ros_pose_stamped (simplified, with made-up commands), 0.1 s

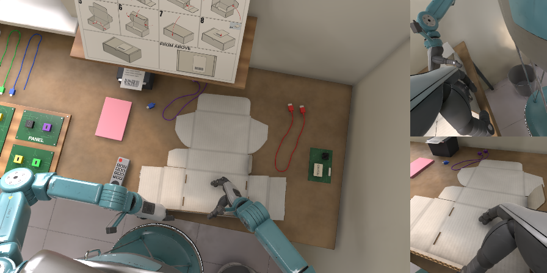R 360 -220 39, -30 59 -75, 92 -2 -39, 96, tips 15 -17 120, 21 105 124, 9 104 122. L 272 -46 64, -16 1 -99, -5 100 2, 28, tips 16 -17 107, 16 -76 108, 6 -44 74. Base. Camera 292 -204 1286, 22 3 -98, 14 -99 0
right_pose: {position: {x: 0.3604, y: -0.2195, z: 0.0394}, orientation: {x: -0.710, y: -0.608, z: -0.084, w: 0.344}}
right_gripper: {position: 0.0960}
right_thumb: {thumb_x: 0.0152, thumb_y: -0.0172, thumb_z: 0.1197}
right_index: {index_x: 0.0211, index_y: 0.1053, index_z: 0.1239}
right_middle: {middle_x: 0.0086, middle_y: 0.1043, middle_z: 0.1219}
left_pose: {position: {x: 0.2718, y: -0.0455, z: 0.0636}, orientation: {x: 0.026, y: -0.996, z: -0.007, w: 0.080}}
left_gripper: {position: 0.0281}
left_thumb: {thumb_x: 0.0161, thumb_y: -0.0169, thumb_z: 0.1068}
left_index: {index_x: 0.0163, index_y: -0.0763, index_z: 0.1080}
left_middle: {middle_x: 0.0062, middle_y: -0.0437, middle_z: 0.0744}
base: {forward: 0.0000, left: 0.0000, turn_left: 0.000}

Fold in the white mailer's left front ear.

right_pose: {position: {x: 0.3561, y: -0.2189, z: 0.0296}, orientation: {x: -0.711, y: -0.603, z: -0.069, w: 0.357}}
right_gripper: {position: 0.0887}
right_thumb: {thumb_x: 0.0153, thumb_y: -0.0076, thumb_z: 0.1226}
right_index: {index_x: 0.0213, index_y: 0.1015, index_z: 0.1247}
right_middle: {middle_x: 0.0042, middle_y: 0.1077, middle_z: 0.1229}
left_pose: {position: {x: 0.2650, y: -0.0461, z: 0.0314}, orientation: {x: 0.026, y: -0.999, z: -0.008, w: 0.028}}
left_gripper: {position: 0.0279}
left_thumb: {thumb_x: 0.0160, thumb_y: -0.0171, thumb_z: 0.1069}
left_index: {index_x: 0.0163, index_y: -0.0771, index_z: 0.1084}
left_middle: {middle_x: 0.0062, middle_y: -0.0437, middle_z: 0.0745}
base: {forward: 0.0000, left: -0.0001, turn_left: 0.000}
